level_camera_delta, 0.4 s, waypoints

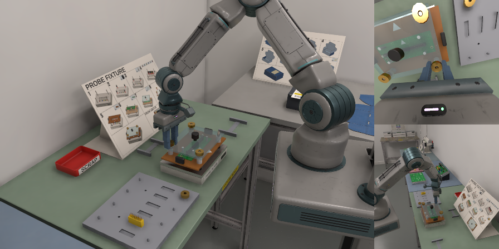R -54 616 986, 0 100 -1, -62 -1 -78, 26. Base. Camera 725, 0 48 88, 100 0 0

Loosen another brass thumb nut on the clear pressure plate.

R498495501500454501515 B500500499
